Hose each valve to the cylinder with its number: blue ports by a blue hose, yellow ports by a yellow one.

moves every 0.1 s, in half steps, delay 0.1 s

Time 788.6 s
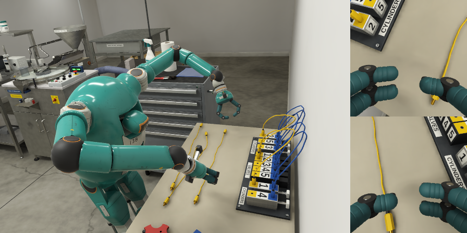C525 R518661455539576551585491449023t500479630i512519630m488519631e429590400 L561661573525584452404527499023t500521629i512481631m488481630e495585647

R473522495452480531500 L476524511548524518500
R477522500451490529500 L479522508544522515500
R481520505453498524500 L484518504538518511500
R487516505461502517500 L488514502529514508500
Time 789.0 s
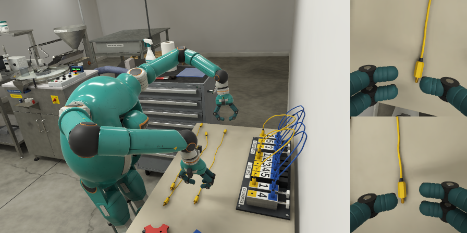C525 R510666452509597522594499467023t500479630i512519630m488519631e441584407 L555666577505599484404509525023t500521629i512481631m488481630e504586639

R493510503474502510500 L494510500519508506500
R497506503487502505500 L496506500510504503500
R499502503
hold
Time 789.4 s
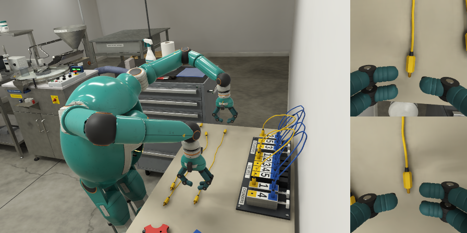C525 R507668452501600500594500466023t500479630i512519630m488519631e449581413 L553668578500600500406500533023t500521629i512481631m488481630e508586633

hold
R500516500498500501500e509500507 L499516498502500499500
R501532502494498502500 L497532499506502498500
R501548504491498504500 L497548499510502498500
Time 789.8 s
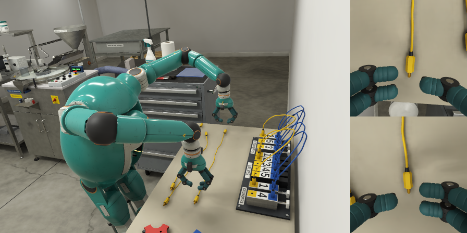C525 R507669452500600500594500465023t500479630i512519630m488519631e450581414 L553669578501600500406501533023t500521629i512481631m488481630e508587633

R500556504489498506500 L496556500512502498500
R500552504491498505500 L497552499509502496500
R501538502 L497540499
R500530500497500499500 L498530501502500499500
